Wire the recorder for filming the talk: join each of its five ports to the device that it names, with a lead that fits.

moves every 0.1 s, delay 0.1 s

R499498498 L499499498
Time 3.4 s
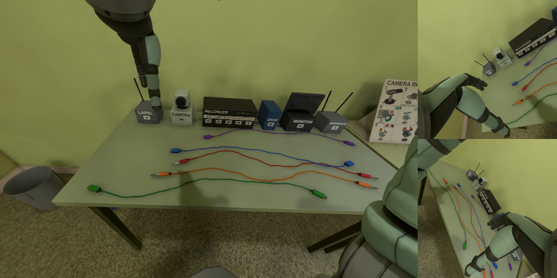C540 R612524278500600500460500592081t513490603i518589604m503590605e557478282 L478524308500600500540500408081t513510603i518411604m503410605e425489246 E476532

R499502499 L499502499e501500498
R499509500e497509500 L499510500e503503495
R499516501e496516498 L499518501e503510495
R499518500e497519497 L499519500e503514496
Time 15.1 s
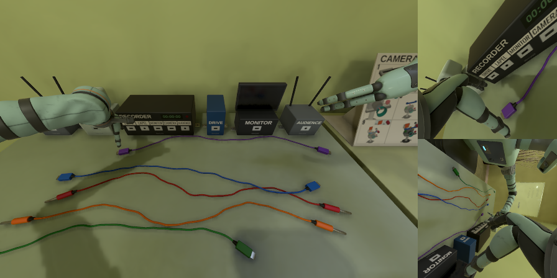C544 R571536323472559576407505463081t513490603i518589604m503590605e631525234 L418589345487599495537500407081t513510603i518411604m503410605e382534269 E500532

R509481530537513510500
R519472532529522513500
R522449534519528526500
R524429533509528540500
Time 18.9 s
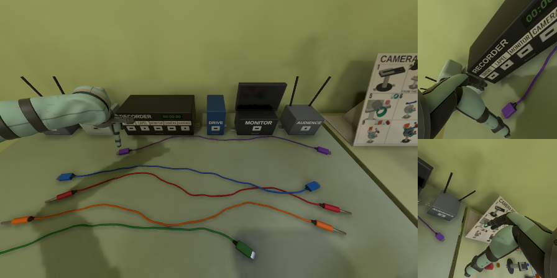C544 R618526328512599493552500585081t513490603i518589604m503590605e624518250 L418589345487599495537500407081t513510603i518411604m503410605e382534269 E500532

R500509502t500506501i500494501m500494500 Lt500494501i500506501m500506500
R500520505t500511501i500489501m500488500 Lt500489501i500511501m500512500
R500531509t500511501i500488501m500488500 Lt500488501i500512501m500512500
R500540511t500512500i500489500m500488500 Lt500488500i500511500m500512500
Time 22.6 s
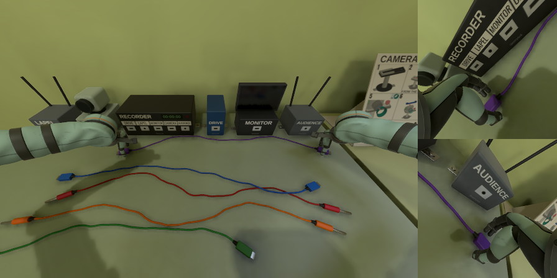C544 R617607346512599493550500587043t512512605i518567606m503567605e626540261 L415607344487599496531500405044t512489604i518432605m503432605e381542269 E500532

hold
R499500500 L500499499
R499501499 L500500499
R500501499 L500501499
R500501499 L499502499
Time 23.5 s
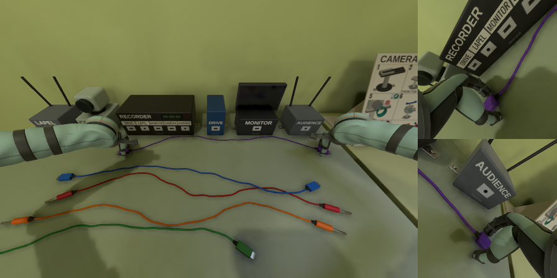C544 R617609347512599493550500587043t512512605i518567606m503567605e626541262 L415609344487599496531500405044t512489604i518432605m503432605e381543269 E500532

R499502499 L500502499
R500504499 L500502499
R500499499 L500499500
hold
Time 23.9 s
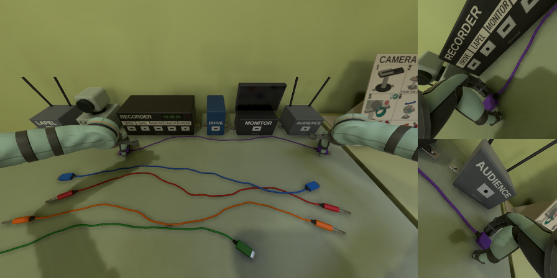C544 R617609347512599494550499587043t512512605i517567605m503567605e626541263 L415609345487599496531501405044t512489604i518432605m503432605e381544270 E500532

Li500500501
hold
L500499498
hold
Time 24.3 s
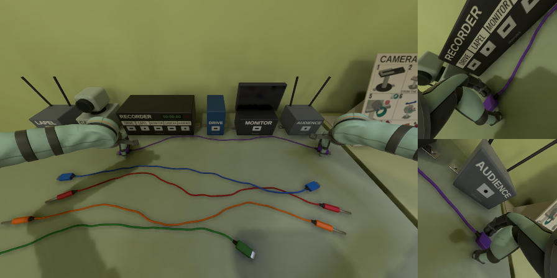C544 R617609347512599494550500587043t512512605i518567605m503567605e626541262 L415609345487599496531500405044t512489604i517433606m503432605e381543269 E500532

Rt500504500i500496500m500497500 Lt500497501i500504500m500503501
Rt500506500i500495500m500495500 L501498499t500495501i500506500m500505501
R500498499m500495500 L502497498m500505500
Rt500505500i500494500m500495500 Lt500495500i500506500m500506500
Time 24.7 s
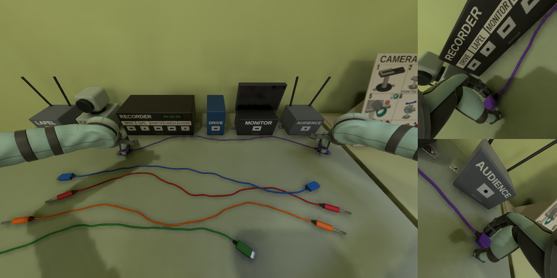C544 R617609347512599493550500587037t513515605i517565606m503564605e626541262 L416609344487599496531500405038t512486605i518436606m504435606e381543269 E500532

Rt500504500i500494500m500495500 Lt500495500i500507500m500506500
Rt500504500i500494500m500495500 Lt500495500i500507500m500505500
Rt500504500i500494500m500495500 Lt500495500i500507500m500506500
Rt500504500i500494500m500495500 Lt500494500i500507500m500506500
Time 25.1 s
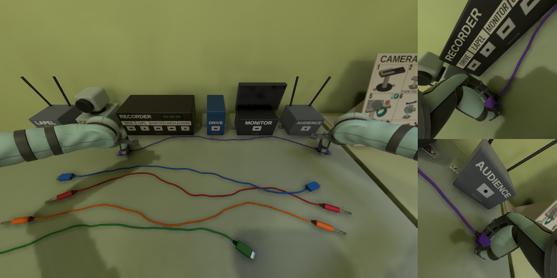C544 R617609346512599493550500587026t513520605i517558606m504558605e626541262 L416609344487599496531500405025t512481605i518444606m504442606e381543269 E500532

Rt500505500i500494500m500495500 Lt500494500i500507500m500506500
Rt500500499i500493500m500495500 Lt500499499i500502499m500506499
Rt500505499i500496499m500499499 Lt501494498i500506498m500502499
R499499499t501513496i500492497m500497498 Lt501486496i500510496m500503498
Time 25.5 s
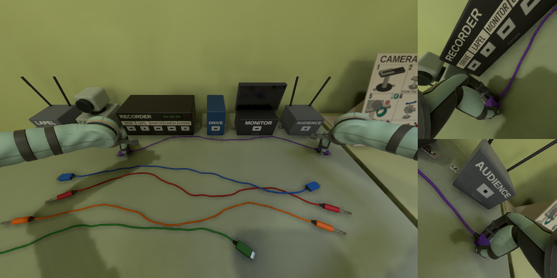C544 R617608346512599493550500587021t513520605i518553606m503554606e626541262 L416608344487599496531500405021t512480605i518447606m503447606e381543269 E500532

Rt502521494i500490496m500496498 Lt502478494i499514496m500504498
Rt502521494i500489496m500495498 Lt502478493i499514495m500505498
Ri499488496m500494498 Lm500506498
Li499515494
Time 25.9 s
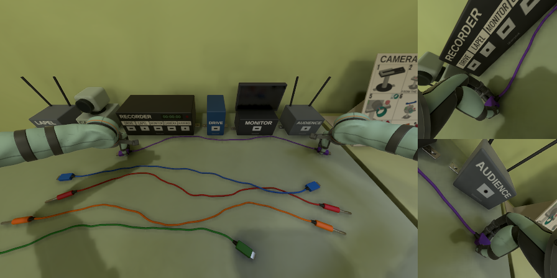C544 R617609346512599493550500587019t513523604i518553606m503555605e626541262 L416609344487599496531500405018t512478605i518448606m503447605e381543269 E500532

hold
R500496499 L500497499
R498486499500498499500 L500488499500501500500
R495476499500496499500 L501478499500503500500
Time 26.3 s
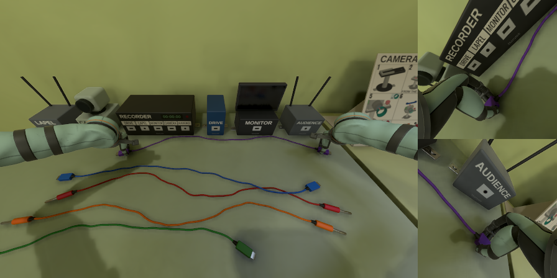C544 R617607346512599493549500587019t513523604i517554606m503554605e626541262 L416608344487599496531500405018t512478604i517448606m503447605e381543269 E500532

R489468498500491500500 L504469498500507500500
R483467498500486500500 L507466499500512500500
R480476498500483500500 L509475499500515500500
R480487499500482501500 L509487499500516500500
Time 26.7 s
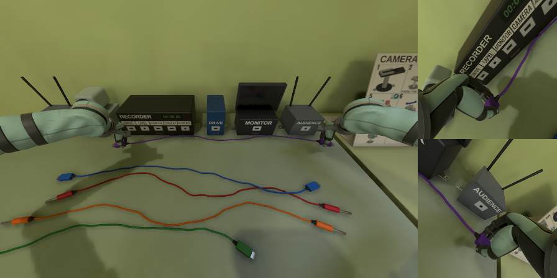C544 R612595346514599496534499594019t513523604i517554606m503554605e626537259 L418595344486599498517500401018t512478604i517448606m503447605e380538267 E500532

R480493499500482501500 L508493500500516500500
R481495499500481500500 L508495500500517500500
R481496498500481500500 L508495499500517500500
R480496498500482500500 L508495499500516499500
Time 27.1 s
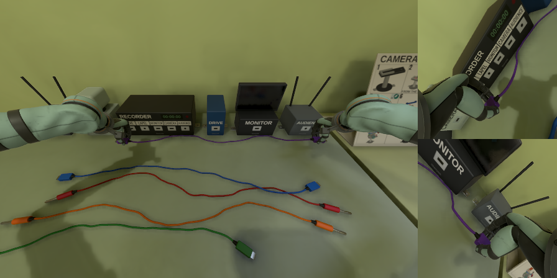C544 R602592346515599500502500600019t513523604i517554606m503554605e627536256 L423592344486599501488500401018t512478604i517448606m503447605e378537264 E500532

R481496498500482500500 L508496499500516499500
R481496499500482501500 L509497499500517500500
R481496499500482501500 L509497499501517500500
R482497499500482500500 L508497499501516500500
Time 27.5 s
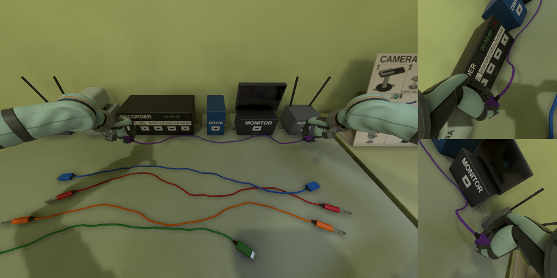C544 R593591346514599504474500597019t513523604i517554606m503554605e627536257 L427591345487599505463500407018t512478604i517448606m503447605e378538263 E500532

R482497498500482500500 L507497499500516500500
R481497498500482500500 L508497499500517500500
R481498498500482501500e497502508 L509497499500517500500
R482498498500481501500e497501509 L508498499500517500500
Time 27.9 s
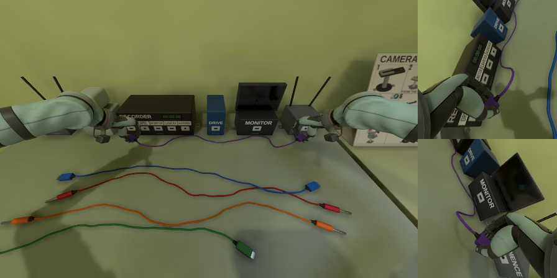C544 R586591346513599507452500588019t513523604i517554606m503554605e627537258 L430591345488599508443500418018t512478604i517448606m503447605e378539263 E500532

R482498498500481500500 L508498498500517500500
R481498499500482500500 L508498499500517499500
R481497499500482500500 L508498500500516500500
R482498498500482500500 L509499499500516500500
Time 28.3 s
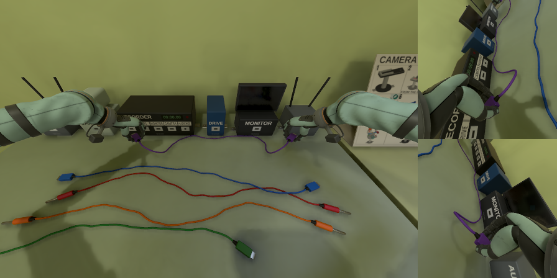C544 R577591346510599510429500570019t513523604i517554606m503554605e625538262 L434591345491599511424500435018t512478604i517448606m503447605e379541265 E500532

R482498498500482500500 L509498498500517500500e506504510
R482498498500482500500 L508497499500517500500
R482498499500481500500 L508498499500517500500
R481498499500481501500 L508499499500517500500
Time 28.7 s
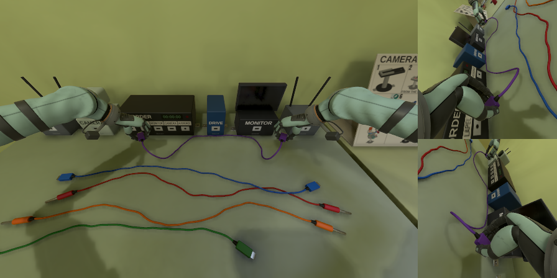C544 R569590345507599512412500547019t513523604i517554606m503554605e623541266 L438590345494599512410500457018t512478604i517448606m503447605e381542269 E500532

R481498498500482501500 L508498499500516500500t501480494i500515495m501506497
R482498498501482500500 L508498499500516500500
R483499499500482500500 L507498499501516500500
R483499499500483500500 L508498499500515500500
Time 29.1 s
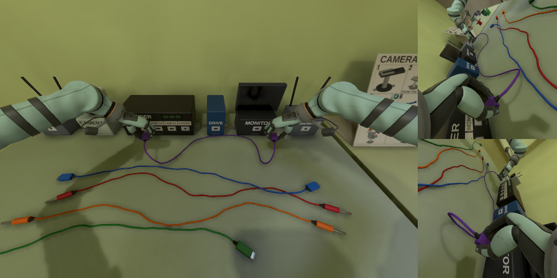C544 R561590345503599514402500520019t513523604i517554606m503554605e619544272 L442590345498599513402500482018t511478605i517448606m504447605e384545273 E500532

R485498498500486500500 L507499499500513500500
R489498498500489500500e490501511 L505499499500510500500
R494498499 L502498499500505500500
hold
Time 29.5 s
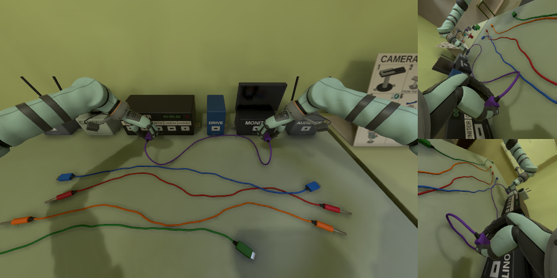C544 R555590345500599514400500500019t513523604i517554606m503554605e614546278 L444590345500599514400500499018t511478605i517448606m504447605e387547277 E500532

R500498498500500500500
Lt504479494i500514495
R500500500 L501500500
R499505506500500499500 L501505505500499500500
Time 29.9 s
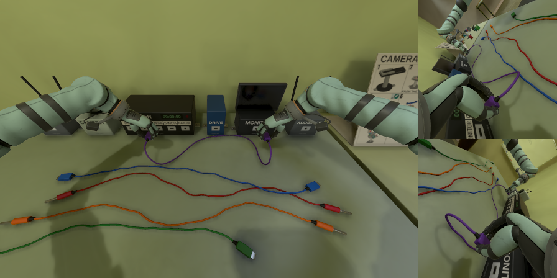C544 R555590345500599514400500500019t513523604i517554606m503554605e614546278 L444590345500599514400500500018t511478605i518448606m504447605e387548277 E500532

R498510512 L501510511499497501500
R498514517499501499500 L501514516498496501500
R499515520499502498500 L502515518499497500500
R499512519499501498500 L501512517499498500500
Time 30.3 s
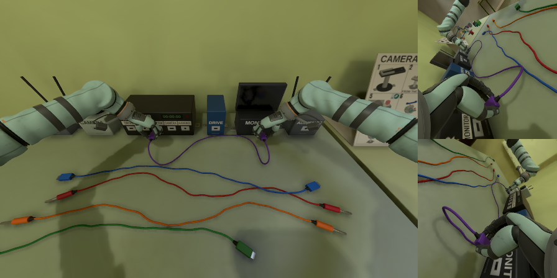C544 R554595352502599513400501501019t513523604i517554606m503554605e610549282 L445596351499599512400500496018t512478605i519448606m504447605e391550281 E500532

R499507517 L500507516e518504514
R500502514501500499500 L500502513
R500499510 L501499508
R500499504 L500499503
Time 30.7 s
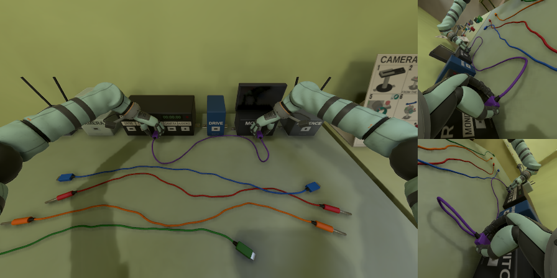C544 R554599359503599512400503501019t513523604i517554606m503554605e603552288 L445599358499599510400500494018t512478605i519448606m504447605e397553286 E500532

hold
L500498499
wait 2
Lt504479493
hold
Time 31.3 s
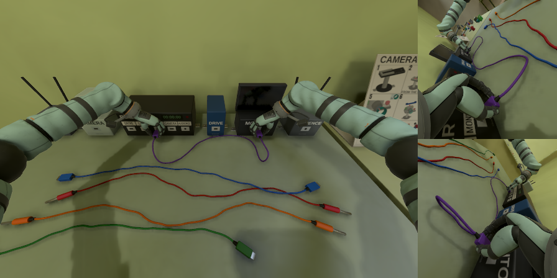C544 R554599360503599513400503501019t513523604i517554606m503554605e601552289 L445599359499599511400499494018t512478605i519448606m504447605e398553287 E500532

hold
R500498499500500499500 L500498500499500501500
R500497501500501498500 L500497502499501501500
R499497502 L500497503
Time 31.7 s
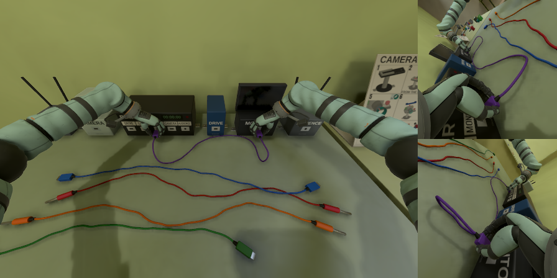C544 R554599360504599512400504501019t513523604i517554606m503554605e601552289 L445599359498599510400499494018t513478605i519448606m504447605e399553287 E500532

R499498502 L500498503
R500499502 L500499502
R500499503 L500498502
L500499502
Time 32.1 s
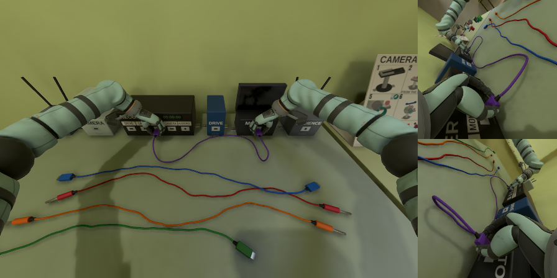C544 R554599362505599512400505502019t513523604i517554606m503554605e599552290 L445599361498599510400499495018t513478605i519448606m504447605e401553289 E500532

hold
hold
hold
L500499501t503476491i498518493m499507497
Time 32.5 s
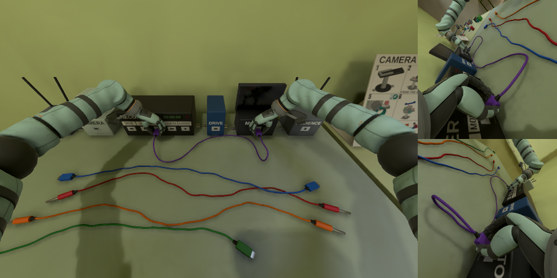C544 R554599363505599512400505502019t514523604i517554606m503554605e598552291 L445599362498599510400498495018t514478605i519448606m504447605e402553290 E500532

Rt500519494i500487495 L499499503500501500500t503475491
L499499504500502500500i498518492
L499500503t502475491
L498500504501501500500t501475491i497519492
